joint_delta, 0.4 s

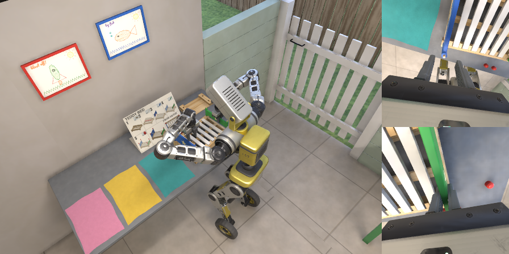R joints 101 57 -114 131 85 -75 80, 322 -202 117, -1 0 -100, -12 -99 0, 11. L joints 119 45 -96 129 115 -88 76, 301 133 272, 0 0 -100, -12 -99 0, 45. Torso joints 401. Base. Camera -465 923 1606, 46 -48 -75, -77 -63 -7

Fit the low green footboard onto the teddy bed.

R483496492495479512504489 L500500500499500500500500
